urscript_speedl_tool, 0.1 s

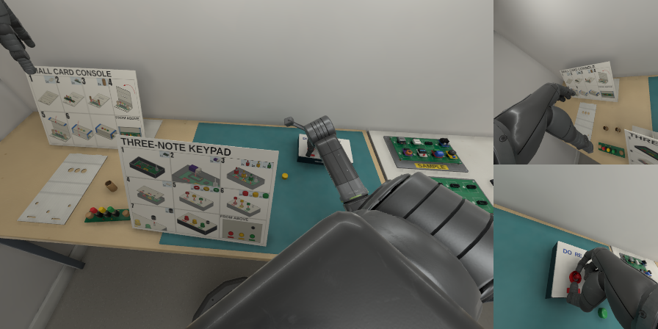R 251 605 530, 0 100 0, 54 0 84, 11, tips 17 28 106, 18 64 108, 7 45 63, -10 43 57, -22 42 51. L -400 176 388, 0 100 0, 57 0 -82, 96, tips 15 12 123, 21 -106 124, 4 -106 125, -13 -107 122, -28 -104 102. Base. Head -35 52. Camera 643, 0 79 61, 100 0 0

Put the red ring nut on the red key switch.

speedl(in_tool([-0.008, 0.003, 0.001, -0.06, -0.05, 1.97]), a=5) # right
rq_move(255) # right
set_thumb([0.000, 0.000, 0.000]) # right
set_index([0.000, 0.000, 0.000]) # right
set_middle([0.000, 0.000, 0.000]) # right
set_ring([0.000, 0.000, 0.000]) # right
set_little([0.000, 0.000, 0.000]) # right
speedl(in_tool([0.000, 0.000, 0.000, 0.00, 0.00, 0.00]), a=5) # left
rq_move(0) # left
set_thumb([0.000, 0.000, 0.000]) # left
set_index([0.000, 0.000, 0.000]) # left
set_middle([0.000, 0.000, 0.000]) # left
set_ring([0.000, 0.000, 0.000]) # left
set_little([0.000, 0.000, 0.000]) # left
set_base([0.000, 0.000, 0.00])
set_head([0.00, 0.00])
